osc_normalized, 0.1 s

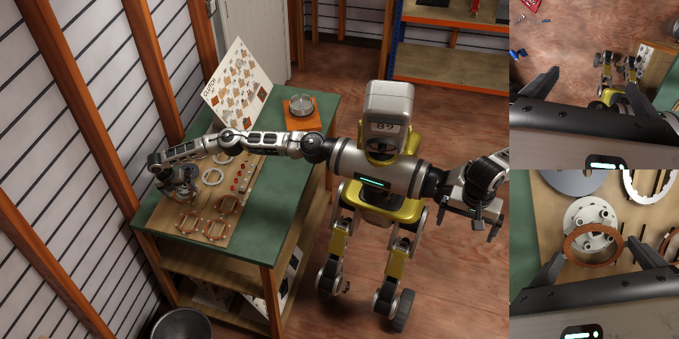R 229 -714 39, -21 16 -96, -45 86 24, 107. L 283 287 466, 0 0 -100, 0 -100 0, 110. Base. Camera 1096 252 1527, -55 -38 -75, -47 88 -10

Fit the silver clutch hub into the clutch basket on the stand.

[0.000, 0.000, 0.000, -0.004, 0.004, -0.004, -0.89, 0.000, 0.000, 0.000, 0.000, 0.000, 0.000, -1.00, 0.000, 0.000, 0.000]
